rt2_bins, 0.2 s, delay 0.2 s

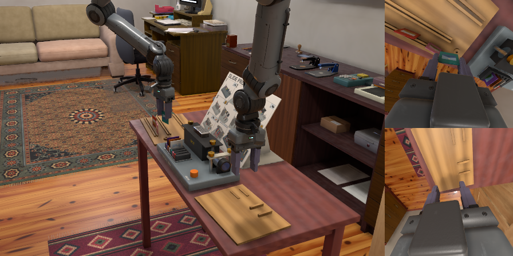R 129 -420 172, 0 0 -100, 99 -17 0, 50. L 213 219 117, 0 0 -100, 8 -100 0, 49. Base. Camera -540 -1175 718, 50 77 -39, 84 -54 1

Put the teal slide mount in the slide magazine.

0 128 128 128 128 128 128 118 122 108 137 128 128 156 129 128 128 128
